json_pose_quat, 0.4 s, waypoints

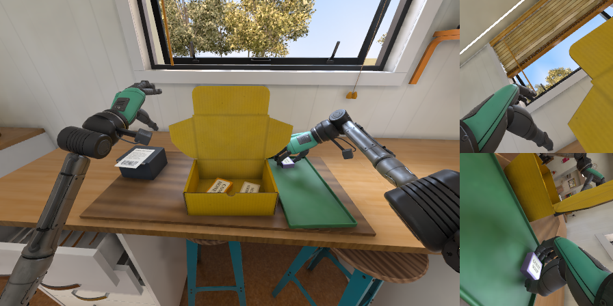R 703 -221 36, 41 13 -90, -19 98 6, 50, tips 15 14 124, 21 80 126, 4 79 126, -13 80 122, -27 80 110. L 662 222 250, 87 -15 -47, -46 7 -88, 96, tips 15 8 124, 21 -102 125, 4 -103 125, -13 -103 122, -27 -99 105. Base. Head 0 22. Camera 160 0 398, 86 0 -51, 0 -100 0
{"right": {"position": [0.703, -0.221, 0.036], "rotation": [0.216, -0.086, 0.971, 0.050], "gripper": 0.050, "thumb": [0.015, 0.014, 0.124], "index": [0.021, 0.080, 0.126], "middle": [0.004, 0.079, 0.126], "ring": [-0.013, 0.080, 0.122], "little": [-0.027, 0.080, 0.110]}, "left": {"position": [0.662, 0.222, 0.250], "rotation": [0.331, -0.554, 0.654, -0.394], "gripper": 0.096, "thumb": [0.015, 0.008, 0.124], "index": [0.021, -0.102, 0.125], "middle": [0.004, -0.103, 0.125], "ring": [-0.013, -0.103, 0.122], "little": [-0.027, -0.099, 0.105]}, "base": [0.000, 0.000, 0.000], "head": [-0.001, 0.392]}

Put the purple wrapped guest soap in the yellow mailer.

{"right": {"rotation": [0.214, -0.086, 0.972, 0.050], "gripper": 0.030, "thumb": [0.015, 0.020, 0.124], "index": [0.021, 0.074, 0.125], "middle": [0.004, 0.075, 0.126], "ring": [-0.013, 0.070, 0.122], "little": [-0.027, 0.072, 0.109]}, "left": {"thumb": [0.015, 0.009, 0.124], "index": [0.021, -0.102, 0.126], "little": [-0.028, -0.102, 0.103]}, "head": [-0.003, 0.393]}
